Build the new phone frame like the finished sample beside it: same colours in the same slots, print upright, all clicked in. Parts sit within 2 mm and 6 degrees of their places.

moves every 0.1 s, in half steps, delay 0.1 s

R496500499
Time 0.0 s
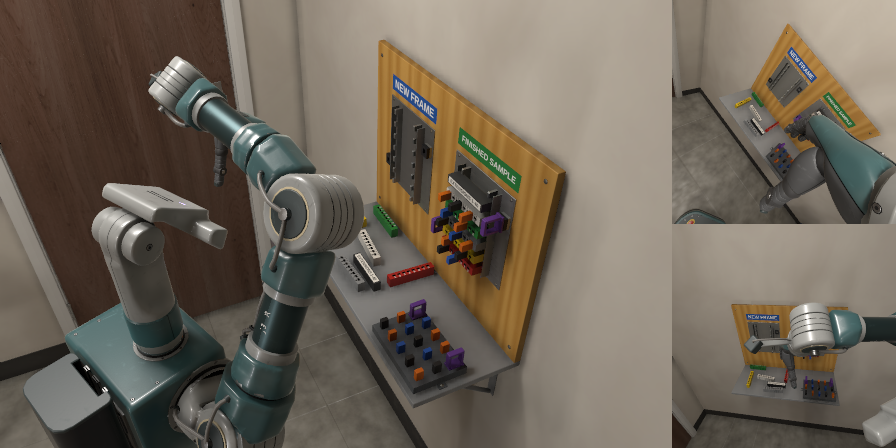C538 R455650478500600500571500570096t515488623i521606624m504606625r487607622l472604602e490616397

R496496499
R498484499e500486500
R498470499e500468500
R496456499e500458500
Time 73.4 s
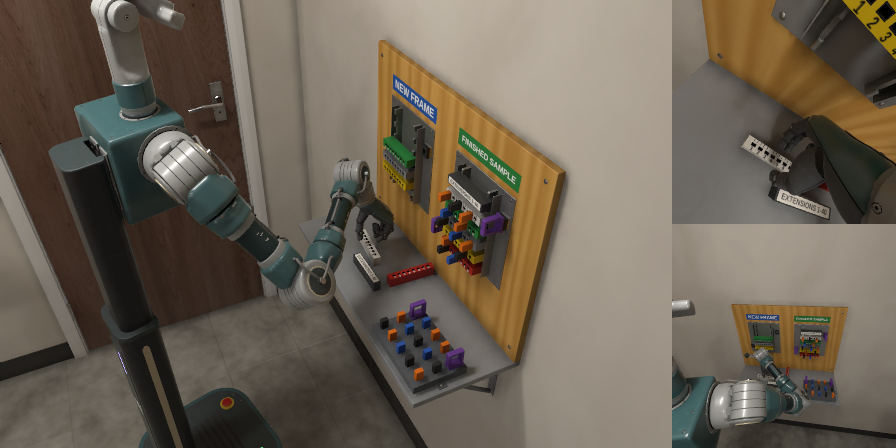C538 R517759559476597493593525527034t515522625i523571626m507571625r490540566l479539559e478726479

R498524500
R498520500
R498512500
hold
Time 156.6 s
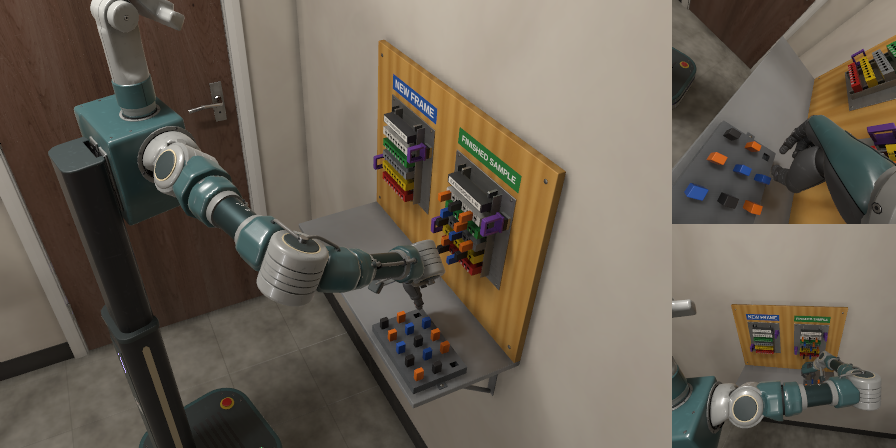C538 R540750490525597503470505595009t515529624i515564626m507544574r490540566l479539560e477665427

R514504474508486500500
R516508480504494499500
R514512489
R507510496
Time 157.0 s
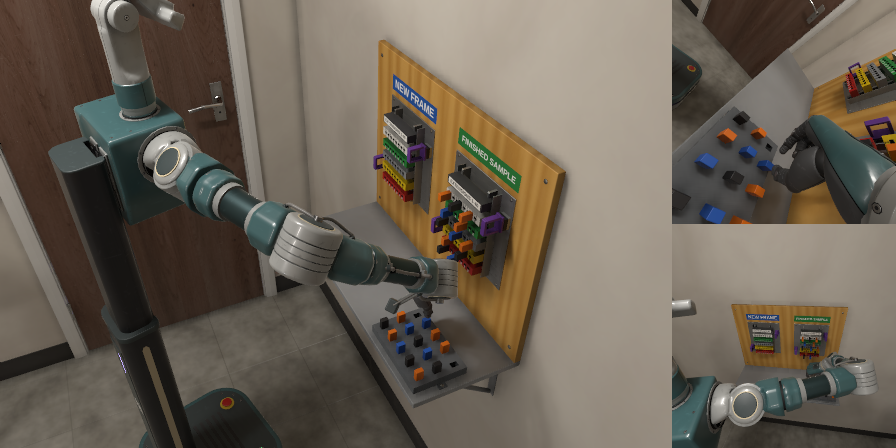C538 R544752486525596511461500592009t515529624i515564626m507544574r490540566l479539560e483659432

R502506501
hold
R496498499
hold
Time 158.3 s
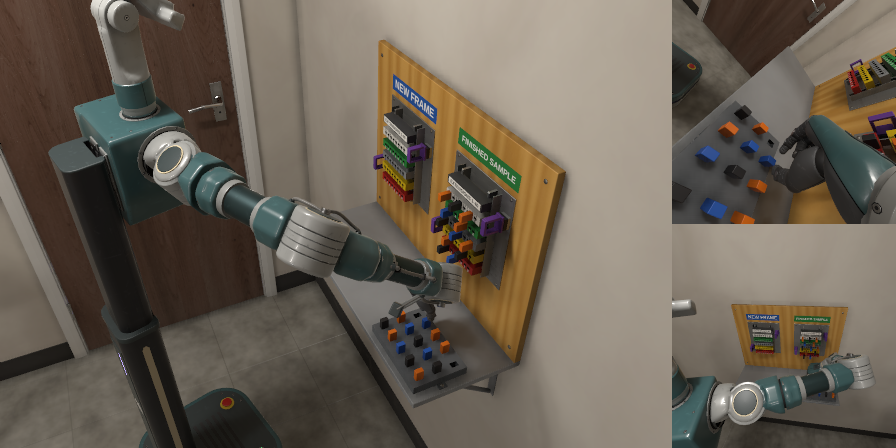C538 R545755485524596511460500592009t515529624i515564626m507544574r490540566l479539560e486658435

R496518501
R494512499
hold
hold
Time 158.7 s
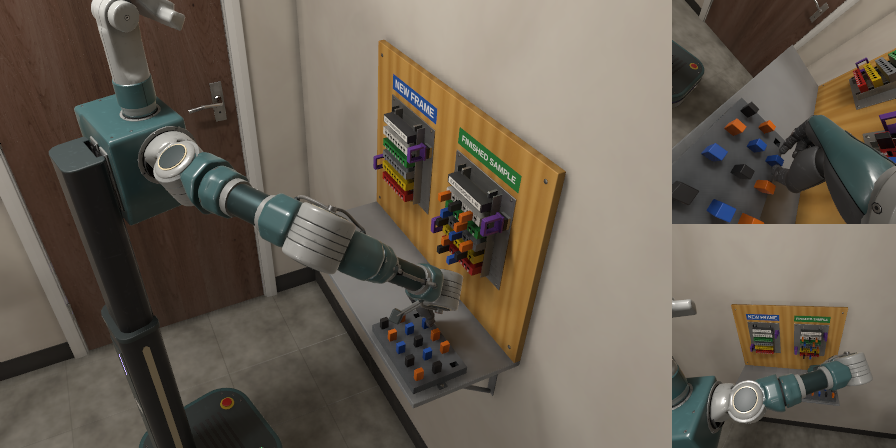C538 R545758485524596511460500592009t515529624i515564626m507544574r490540566l479539560e488658437

hold
hold
R496500501
R496506501e503512503
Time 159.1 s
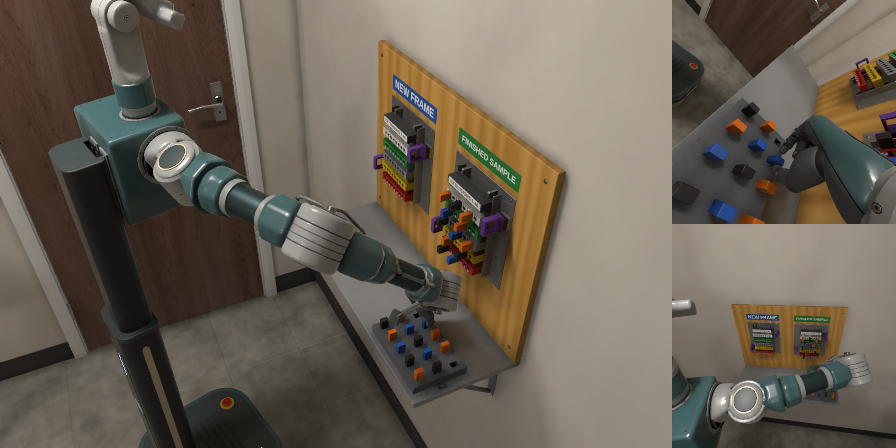C538 R545759485524596511460500592009t515529624i515564626m507544574r490540566l479539560e488658437

R496510501e502518501
R496506501e502514501
R496500499
hold
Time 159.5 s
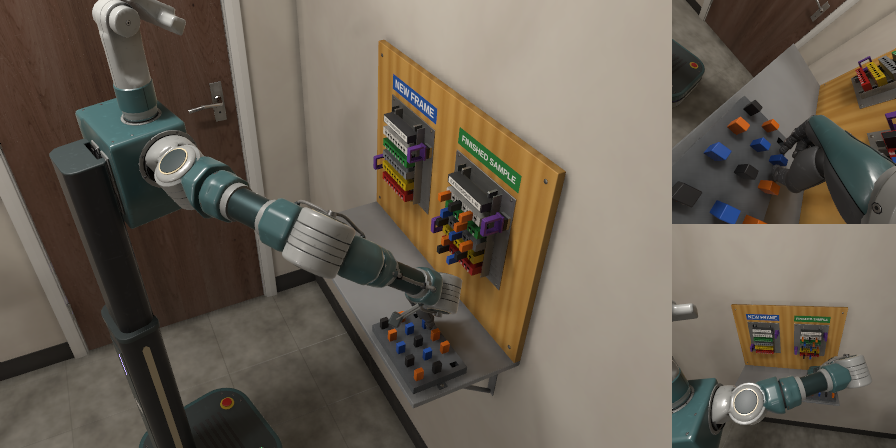C538 R545760485524596511460500592009t515529624i515564626m507544574r490540566l479539560e488661437

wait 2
Rt500503501i501494500
Rt500504501
Rt500505500i501493500
Rt500506500i501494500
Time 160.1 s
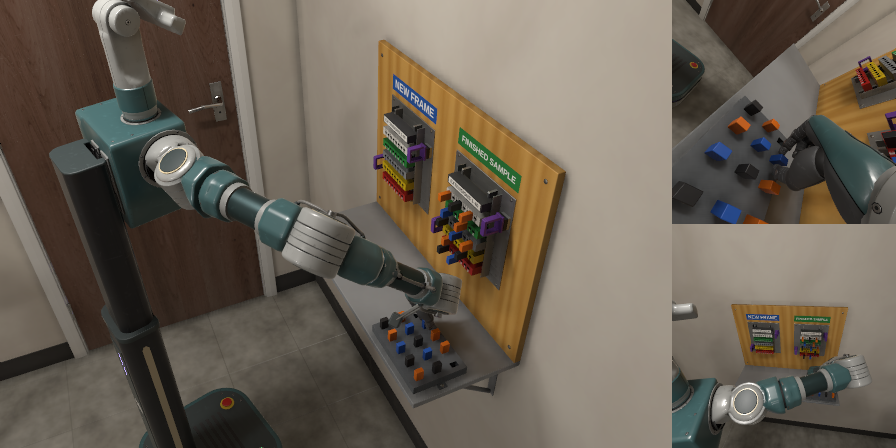C538 R545761485524596511460500592005t515531625i516560626m507544574r490540566l479539560e488661437

Rt500506500i501494500
Rt500503499i500496498
Rt500509497i501489496m500500498r500501498l500500499
Rt502515494i503484493m500500497r500500497l500500497
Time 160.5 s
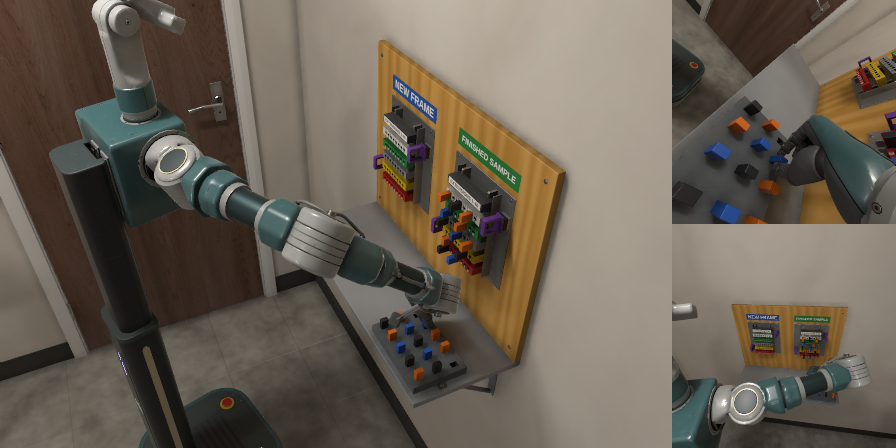C538 R545760485524596511460500592001t515534625i516557627m507544574r490540566l479539560e488661437

Rt502518493i503483493m500500497l501500497
Rt502518493i503481492m500500497r500500497
Rm500500497r500500497l501501497
Ri503482493m500500497
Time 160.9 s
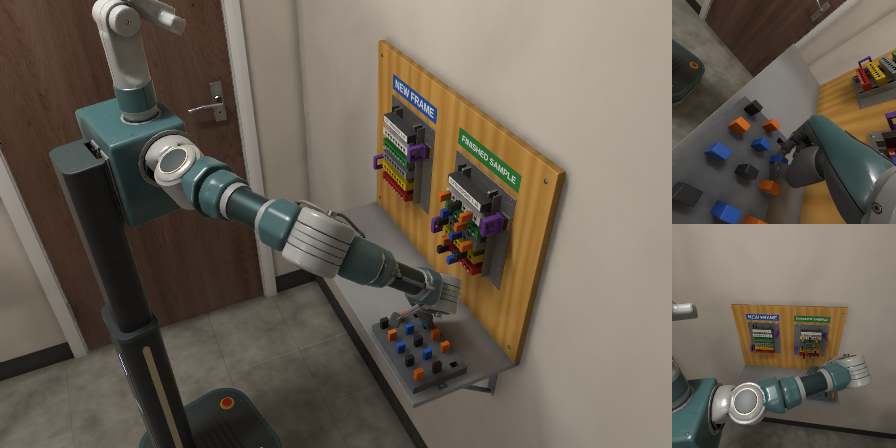C538 R545761485524596511460500592000t515535624i516556626m507544571r490540563l479539557e488661437

Rm500500497r500500497l500500498
R496492501m500500497r500500497l500500498
R496482501
R495472503t502517494m500500497r499501498l500501498
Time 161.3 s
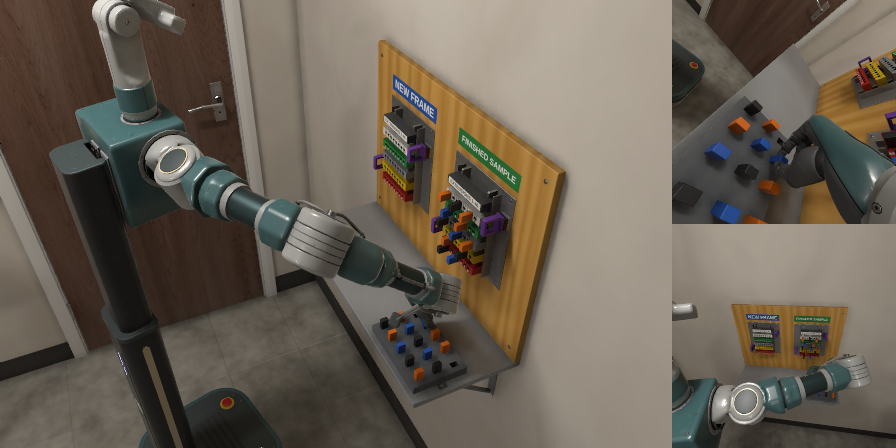C538 R545760485524596511460500592000t515536624i516556626m507544567r491540559l479540554e487661437

R493464512500502498500
R488462519501506494500
R482468527499514486500m500501498r500501499l500501499
R479474532499520478500e421584437
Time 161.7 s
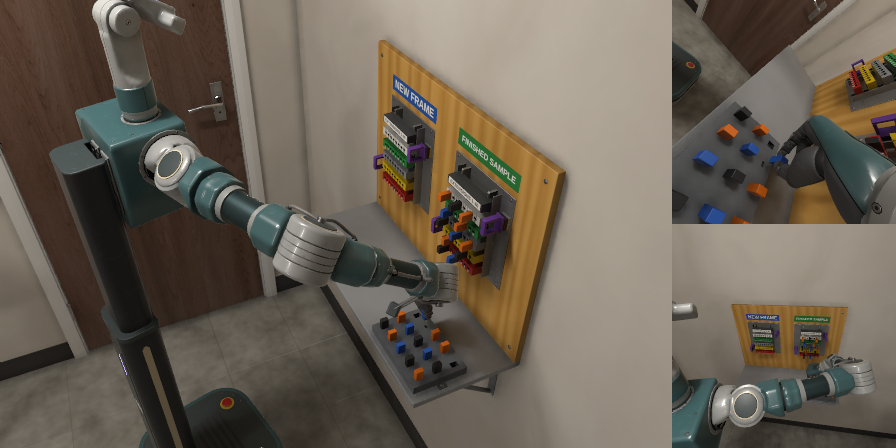C538 R544754487527596510462501593000t515536624i516556626m507544564r490541557l479541552e483661432

R478474538499522471500e422586451
R478470536496524468500r500502499e434564466
R478466546498522467500e450548479
R477468551498522467500e462540486
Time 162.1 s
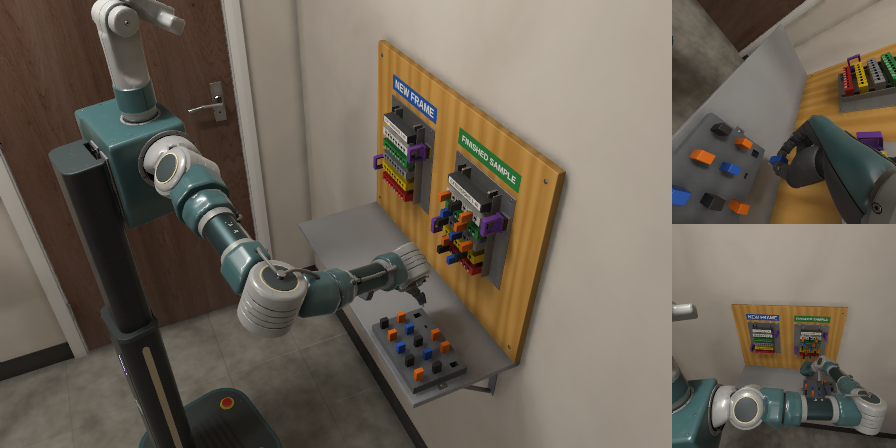C538 R541747496548588502480508598000t515536624i516556626m507545563r490542556l478542551e465679420

R474470556498520467500e474540496
R471472558498518467500e474560504
R470470563498518466500e476586518
R469470569500518465500e479602532
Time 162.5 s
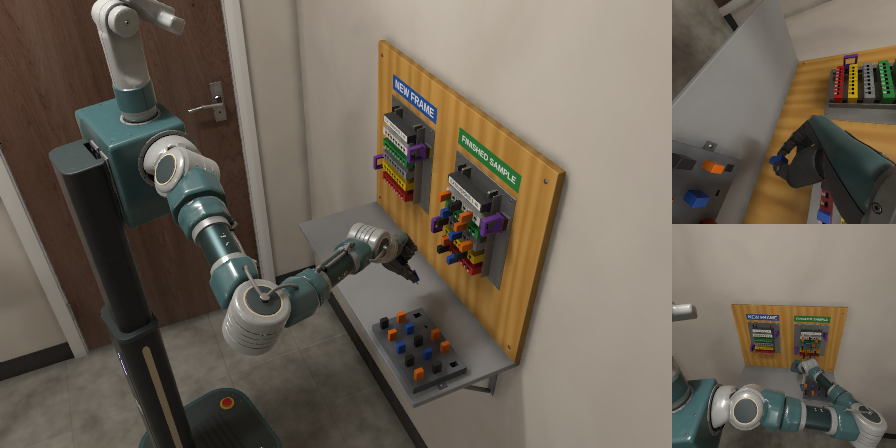C538 R536741505564576495495512599000t515536624i516556626m507545563r490543556l478542551e461687420

R469470575499514463500e484606547
R469472577499512461500
R468472580499508461500
R468476580499506461500
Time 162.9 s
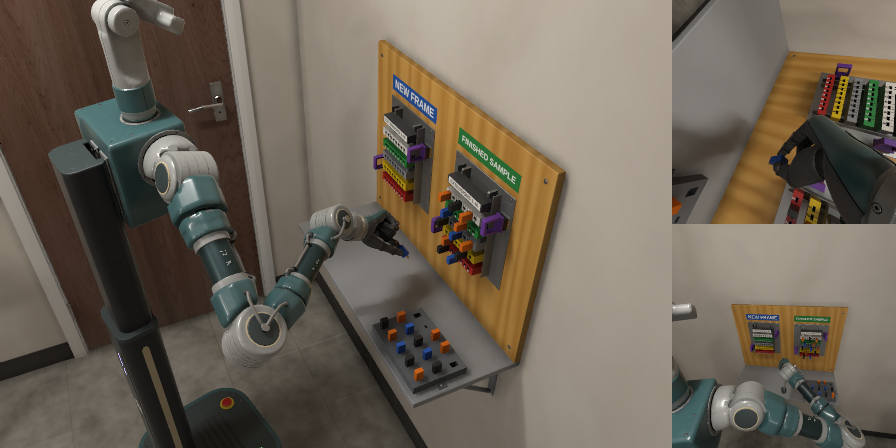C538 R531735520581557486509511599000t515536624i516556626m507545563r490543556l478542551e457710430

R470480579501502461500
R469484577501496461500
R472488572501492463500
R477492567501488463500
